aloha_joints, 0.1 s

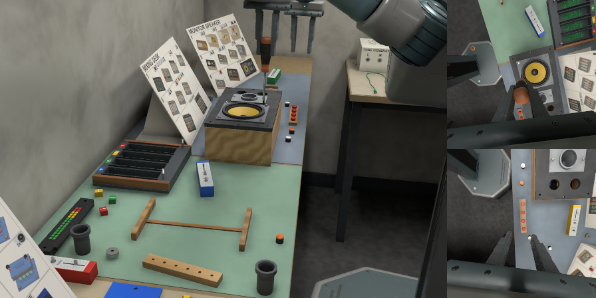R joints 117 72 -112 129 -81 88 -35, 444 -382 1032, 0 0 -100, 100 0 0, 46. L joints 122 14 -106 112 117 -73 3, 472 -14 1106, 0 0 -100, 100 7 0, 29. Torso joints 721. Base. Camera 97 1354 1451, 31 -85 -42, -94 -35 1
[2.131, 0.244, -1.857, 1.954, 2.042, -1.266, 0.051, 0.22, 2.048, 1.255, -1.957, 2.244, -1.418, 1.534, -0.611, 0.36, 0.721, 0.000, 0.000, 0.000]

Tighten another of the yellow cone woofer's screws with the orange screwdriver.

[2.205, 0.186, -1.944, 1.923, 2.115, -1.177, 0.577, 0.00, 2.048, 1.254, -1.957, 2.245, -1.417, 1.534, -0.608, 0.36, 0.721, 0.000, 0.000, 0.000]
